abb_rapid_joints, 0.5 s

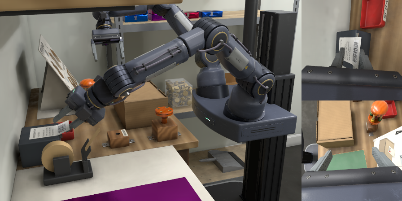R joints 5 35 20 64 7 80 -81, 559 -98 197, -1 61 -79, 100 1 0, 100. L joints 11 49 -6 54 36 36 -143, 767 303 96, 73 -34 -60, -64 0 -77, 35. Torso joints 464. Base. Camera 747 1219 479, -25 -91 -34, -96 27 -3
T_ROB_R: MoveAbsJ [5.0,35.3,19.5,63.6,6.6,79.6,-80.5], vmax, fine, tool0;
T_ROB_R: g_MoveTo 100.3;
T_ROB_L: MoveAbsJ [10.8,48.8,-6.2,54.4,35.8,36.5,-142.5], vmax, fine, tool0;
T_ROB_L: g_MoveTo 35.2;
Set_torso [463.7];
Set_base [0.0,0.0,0.0];

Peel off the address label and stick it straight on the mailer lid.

T_ROB_R: MoveAbsJ [5.0,35.4,19.5,63.5,6.6,79.6,-80.5], vmax, fine, tool0;
T_ROB_L: MoveAbsJ [10.8,49.0,-6.2,54.2,35.8,36.6,-142.5], vmax, fine, tool0;
T_ROB_L: g_MoveTo 0.4;
